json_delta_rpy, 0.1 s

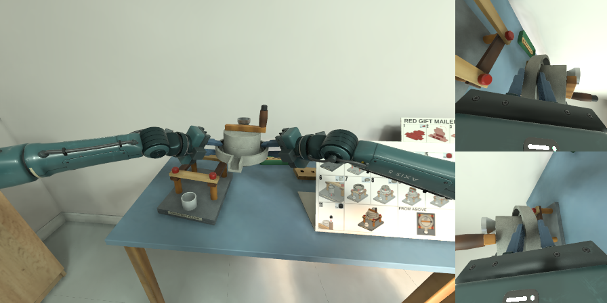R 613 -88 238, 69 60 -39, -3 -52 -85, 28. L 612 88 236, 71 -59 -38, 3 -52 86, 28. Base. Camera 122 7 475, 89 7 -46, 8 -100 0

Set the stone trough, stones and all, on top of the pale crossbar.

{"right": {"position": {"x": 6.7, "y": 15.7, "z": -2.8}, "rotation": {"roll": 0.2, "pitch": -0.3, "yaw": 0.0}, "grip": 0.00}, "left": {"position": {"x": 6.6, "y": 15.7, "z": -2.9}, "rotation": {"roll": 0.1, "pitch": -0.1, "yaw": -0.3}, "grip": 0.00}, "base": {"forward": 0.3, "left": 0.1, "turn_left": 0.0}}
